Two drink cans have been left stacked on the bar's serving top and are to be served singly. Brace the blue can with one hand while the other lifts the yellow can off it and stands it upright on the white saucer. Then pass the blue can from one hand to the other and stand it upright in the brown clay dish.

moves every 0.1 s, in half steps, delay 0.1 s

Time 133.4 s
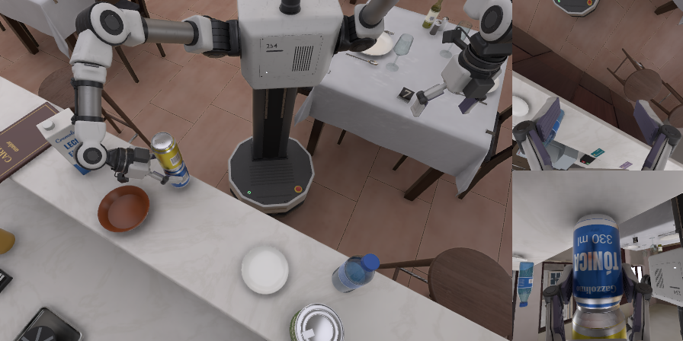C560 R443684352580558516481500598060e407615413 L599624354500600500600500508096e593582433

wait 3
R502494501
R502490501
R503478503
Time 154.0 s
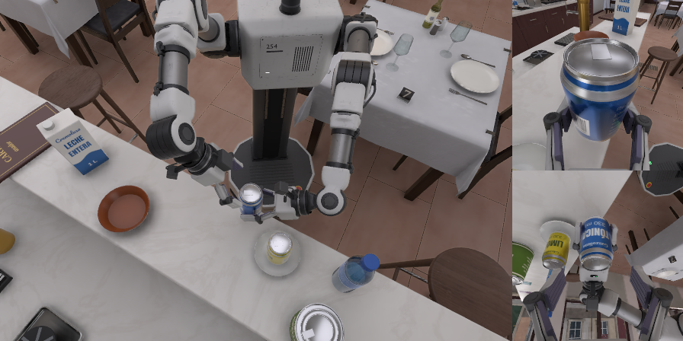C560 R489655325550587500499500600087e460595404 L494683324407535510511500599060e561636392

R503498503
R504498501
R504498499
hold
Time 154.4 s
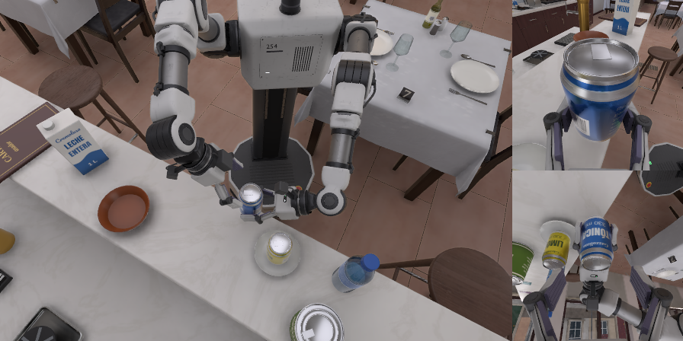C560 R489655325550587500499500600087e460596404 L494683324407535510511500599060e561636392

hold
hold
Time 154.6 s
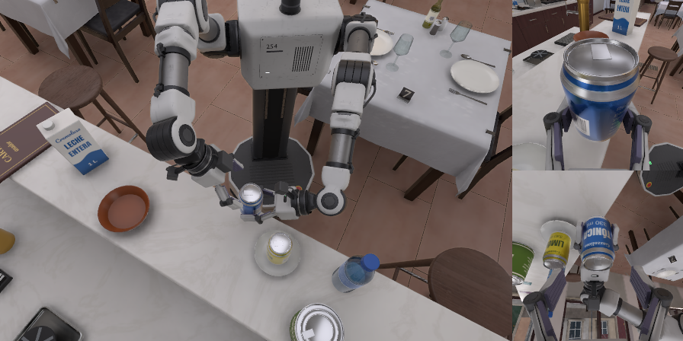C560 R489655324550587500499500600087e461596403 L494684324407535510511500599060e561636392

R504502505
R508508506
R516522504
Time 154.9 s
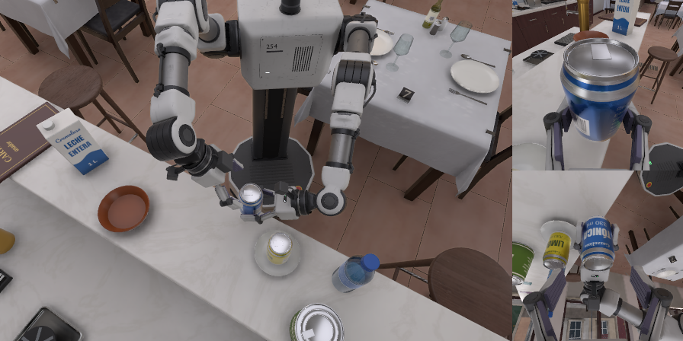C560 R489655324550587500499500600087e461596403 L494683324407535510511500599060e561636392

R522534504
R528542504
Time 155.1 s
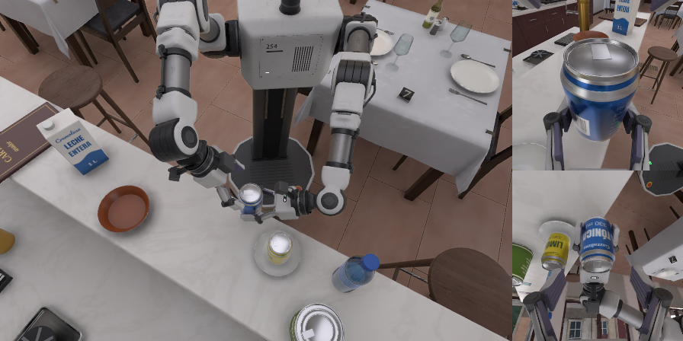C560 R490658324550587500499500600087e461596403 L494683325407535510511500599060e561636392

R528544504
R526544505
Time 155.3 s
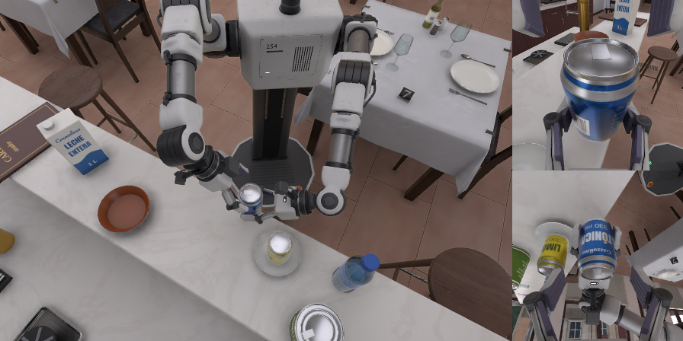C560 R493662324550587500499500600087e463597402 L494684324407535510511500599060e561636392

R524538505
R518526505
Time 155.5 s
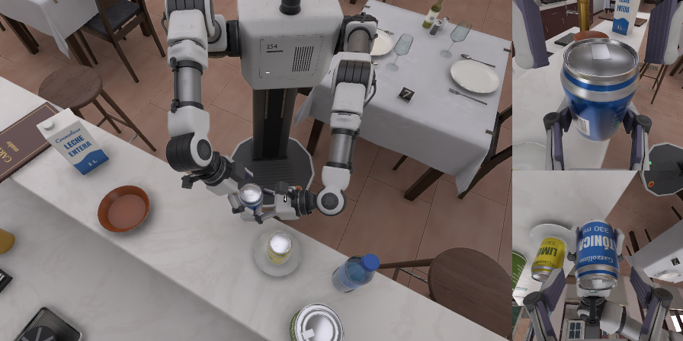C560 R496667324550587500499500600087e465598401 L495683324407535510511500599060e561636392

R512514505
R506504505
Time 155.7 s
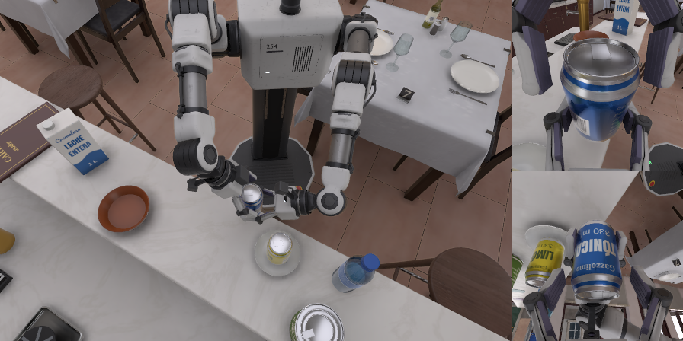C560 R497670324550587500499500600087e466599401 L494684324407535510511500599060e561636392

hold
hold
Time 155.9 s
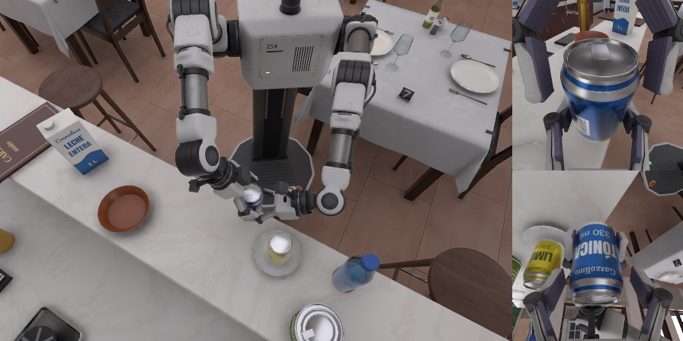C560 R498671325550587500499500600087e467599400 L494683324407535510511500599060e561636392

R503498503500500500460
R503498503500498500460
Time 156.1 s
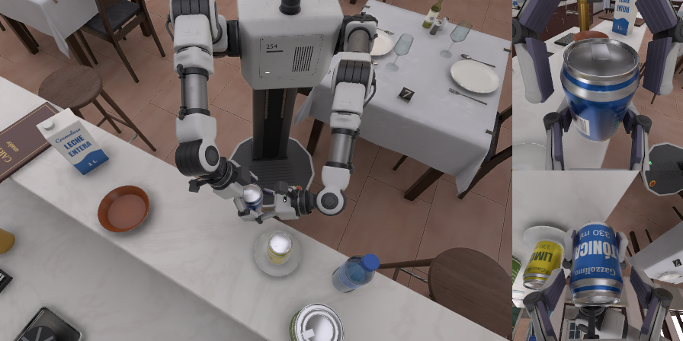C560 R498671325550587500499500600087e467599400 L494683324407535510511500599060e561636392

R503498503500498500460
R501498504500500500460
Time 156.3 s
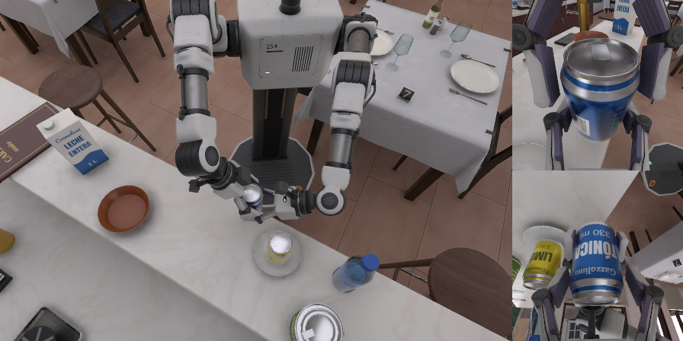C560 R498671325550586501499500600065e467599400 L494683324407535510511500599060e561636392

R502498506500500500490
R502498506500500500490
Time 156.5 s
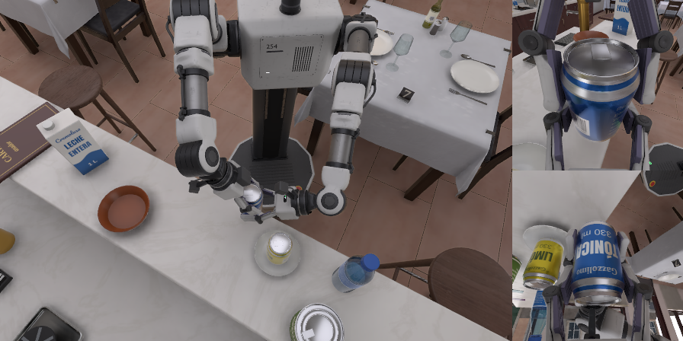C560 R498671324550586500499500600061e467599400 L494684324407535510511500599060e561636392

R502498506500500500490
hold
L503496503500500500500
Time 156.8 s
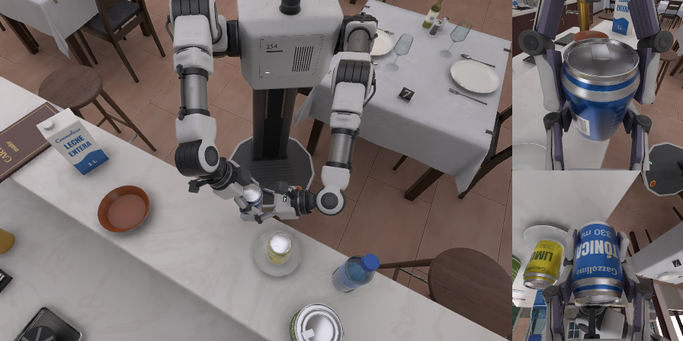C560 R498671324550586500499501600061e467599400 L494684325407535510511501599060e561636392

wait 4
L503496503500500500519
hold
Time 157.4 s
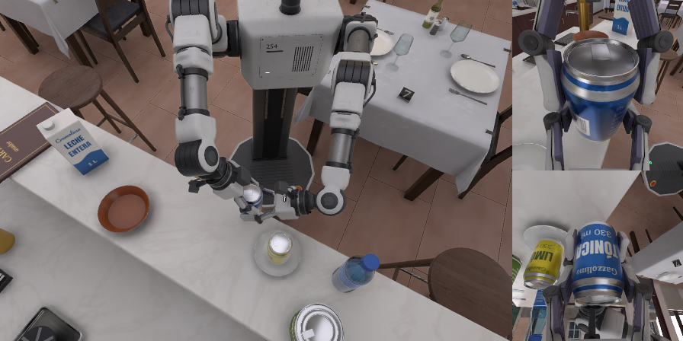C560 R498671324550586500499501600061e467599400 L494684325407535510511501599060e561636392

hold
R503496503
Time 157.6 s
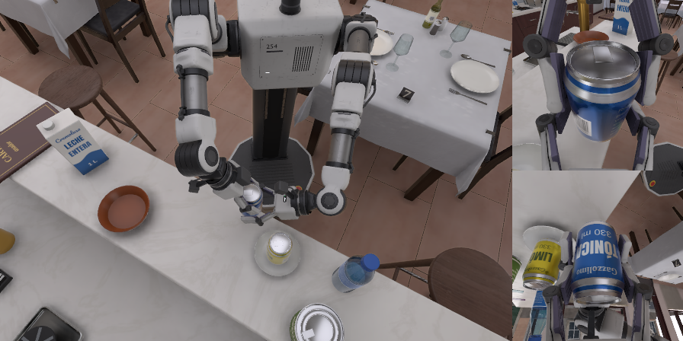C560 R498672325550586500499500600061e467599400 L494683324407535510511501599078e561636392

hold
hold
L506498507
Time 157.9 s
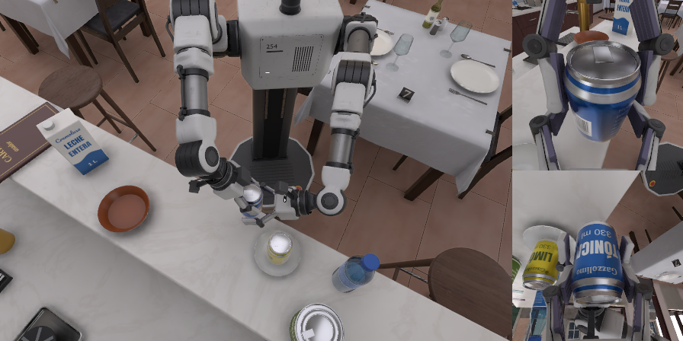C560 R498672324550586500499500600061e467599400 L494683324407535510511500599079e561636392

L512496505
L524490503
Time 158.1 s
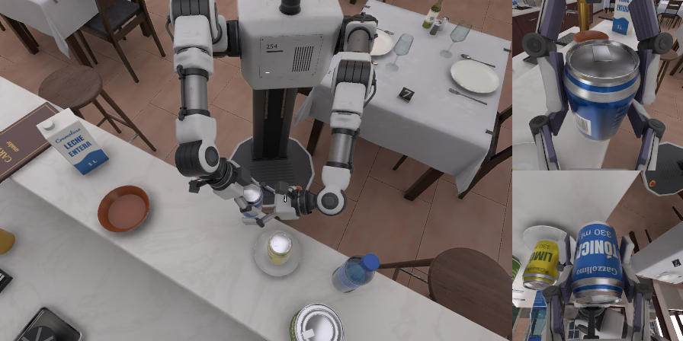C560 R498672324550586500499500600061e467599400 L495683324407535510511500599079e561636392

L541482505
L559476510
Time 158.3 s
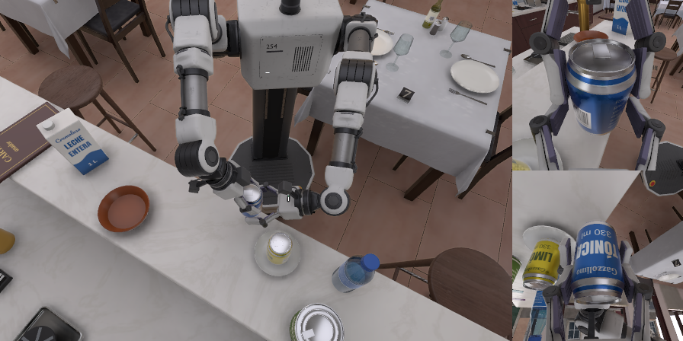C560 R498672324550586500499500600061e467599400 L497682324407535510511500599079e562635392

L571472517
L572472525
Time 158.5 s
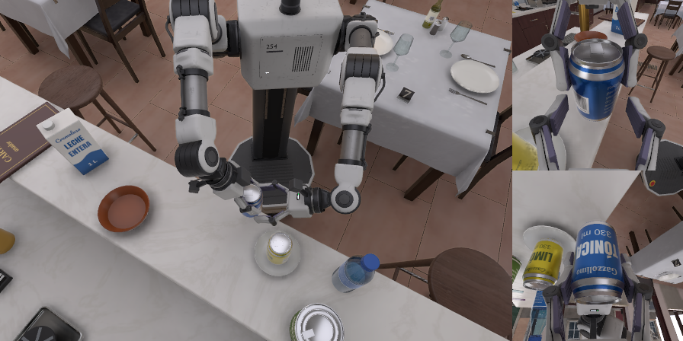C560 R498672324550586501499500600061e467599400 L502681325407535510511501599079e565631393

L567474529
L553480526
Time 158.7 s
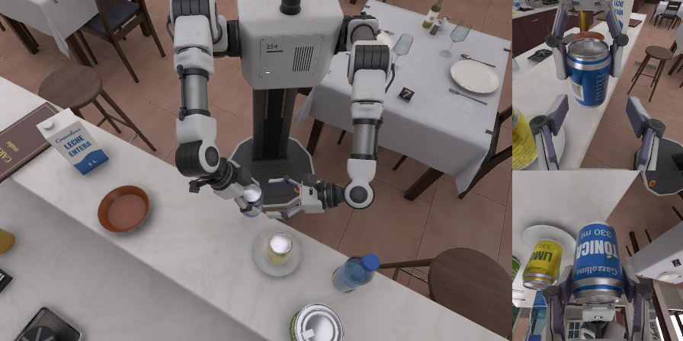C560 R498672324550586500499500600061e467599400 L511677327407535510511501599079e569626394

L535488519
L518494511
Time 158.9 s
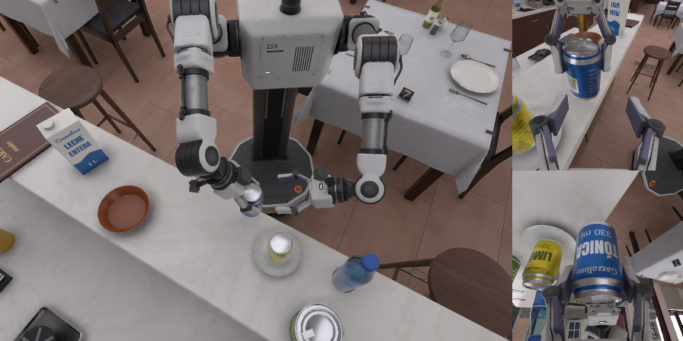C560 R498671325550586500499500600061e467599400 L516675329407535510510501599079e571621395

L506496507
hold
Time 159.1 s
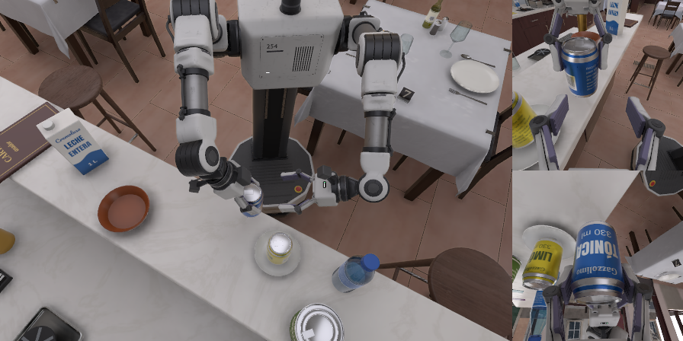C560 R498672325550586500499500600061e467599400 L518675330407535510511501599079e573620396

hold
hold
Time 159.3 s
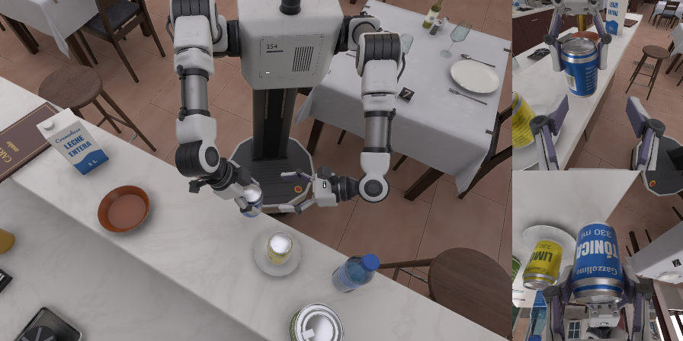C560 R498672324550586500499500600061e467599400 L518675330407535510511500599079e573620396

hold
R497496503
R492496502
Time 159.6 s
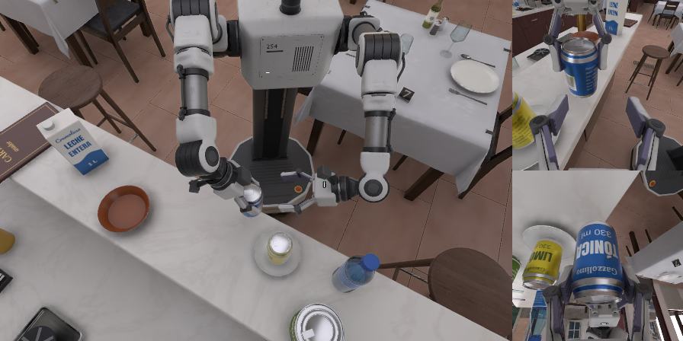C560 R498672325550586500499500600061e467599400 L518675330407535510511500599079e573620396

R478496502500502500500
R461496501
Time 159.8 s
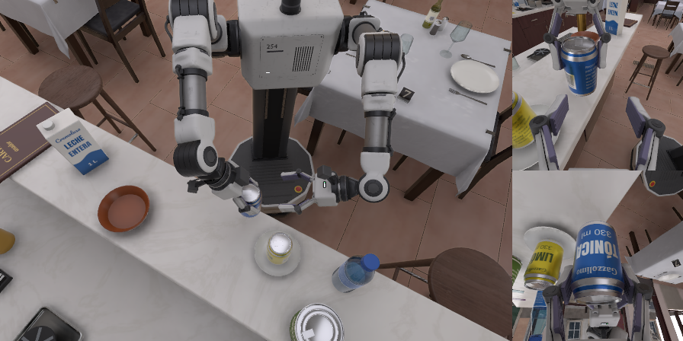C560 R497671324550586500499500600061e466599400 L518675330407535510511500599079e573620396

R440496501500504500500
R421496500501506502500
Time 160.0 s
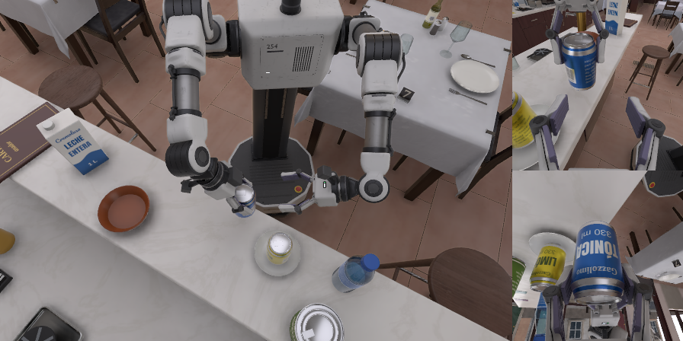C560 R492671324550586500500500600061e463599400 L518675330407535510511500599079e573620396

R404496499501506502500
R394494500498506501500
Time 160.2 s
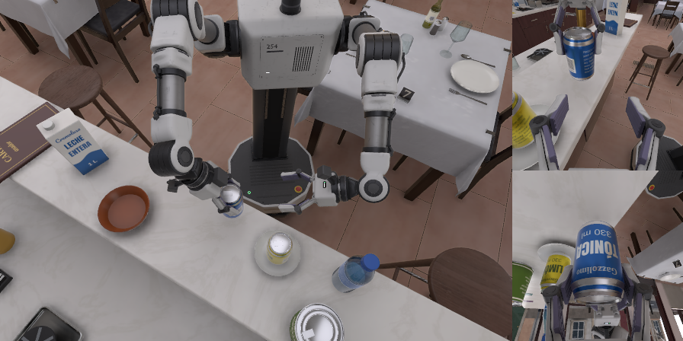C560 R483671324550586499502500600061e457599400 L518675330407535510511500599079e573620396

R388494501498506501500
R387494504501508502500
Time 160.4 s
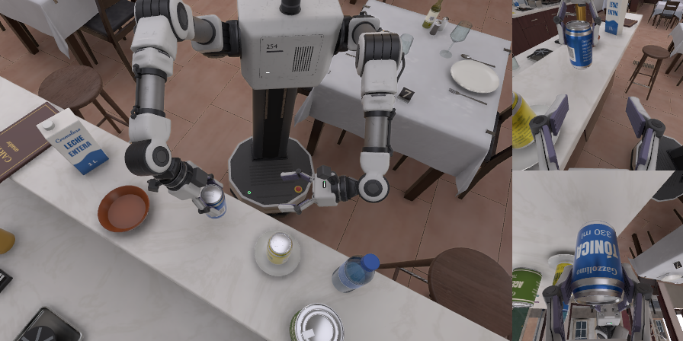C560 R471671323551586497504500600061e449600401 L517675330407535510511500599079e573620396

R389494505501508502500
R390492507499508502500
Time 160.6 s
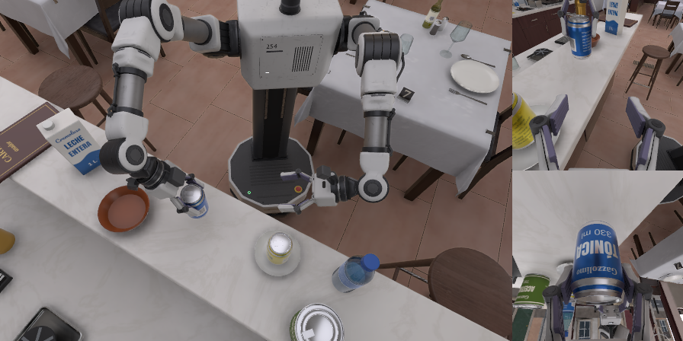C560 R459671323551586496507500600061e440602402 L517675330407535510511500599079e573620396

R388492509499508502500
R389492511501510502500
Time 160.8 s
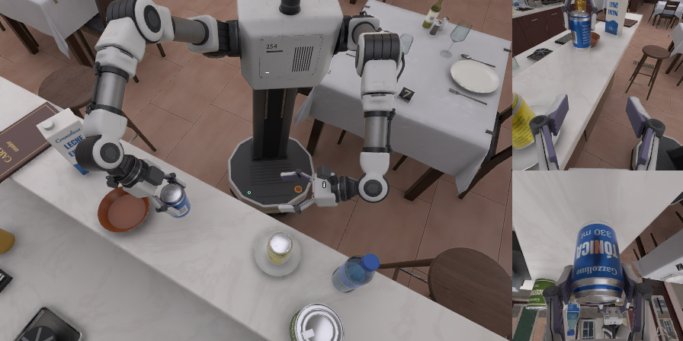C560 R447670324550586495510501600061e433604403 L517675330407535510511500599079e573620396

R389494511501514502500
R393494510501514502500
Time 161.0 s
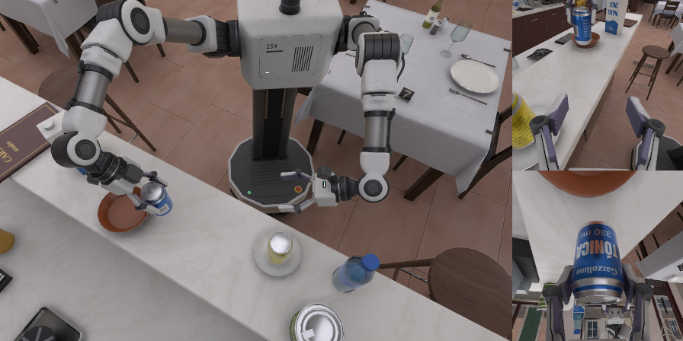C560 R435670325550586493514500599061e426607405 L517675330407535510511500599079e573620396

R401492510500514500500
R414494510498514501500
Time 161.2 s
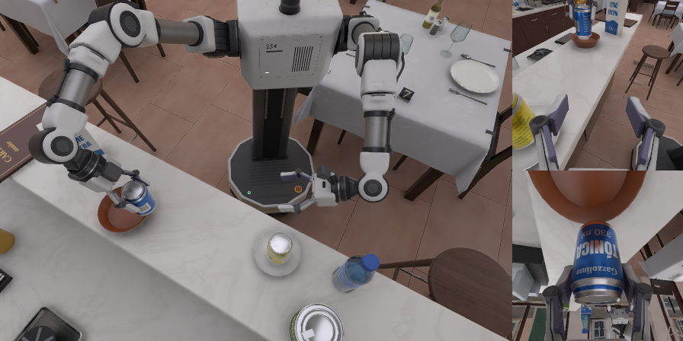C560 R424670325550586491519500598061e419610407 L517675330407535510511500599079e573620396

R432494509499512502500
R453494510501508502500
